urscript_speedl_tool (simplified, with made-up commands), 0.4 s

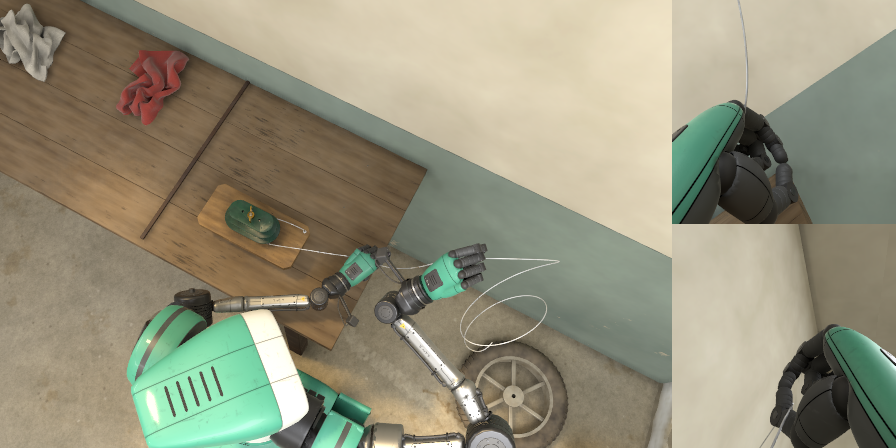R 323 1166 377, 92 3 38, 3 -100 1, 0, tips 17 40 106, 19 50 107, 6 45 63, -10 43 56, -22 42 51. L 183 1720 527, 62 61 49, -47 79 -38, 0, tips 18 -39 106, 19 -55 107, 6 -43 74, -10 -40 66, -21 -39 60. Base. Camera 1776, 3 94 34, 100 -3 0

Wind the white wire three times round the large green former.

right: speedl(in_tool([-0.001, -0.017, 0.151, 0.01, 0.04, 0.02]), a=5)
right: rq_move(255)
right: set_thumb([0.000, 0.000, 0.000])
right: set_index([0.000, 0.000, 0.000])
right: set_middle([0.000, 0.000, 0.000])
right: set_ring([0.000, 0.000, 0.000])
right: set_little([0.000, 0.000, 0.000])
left: speedl(in_tool([-0.104, -0.192, 0.087, -0.14, -0.11, -0.10]), a=5)
left: rq_move(255)
left: set_thumb([0.000, 0.000, 0.000])
left: set_index([0.000, 0.000, 0.000])
left: set_middle([0.000, 0.000, 0.000])
left: set_ring([0.000, 0.000, 0.000])
left: set_little([0.000, 0.000, 0.000])
set_base([0.000, 0.000, 0.000])
